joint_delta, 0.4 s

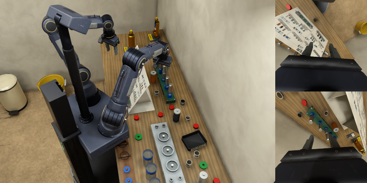R joints -38 34 -20 87 -6 50 -7, 534 -40 295, 26 15 -95, -49 87 0, 52. L joints -3 -9 15 113 -20 80 39, 313 218 375, 7 3 -100, -31 95 0, 56. Torso joints 574. Base. Camera -314 -979 1416, 39 56 -73, 81 -58 -2

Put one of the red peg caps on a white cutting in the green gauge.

R428357421624433568643500 L435648582467423423668500 B500500500
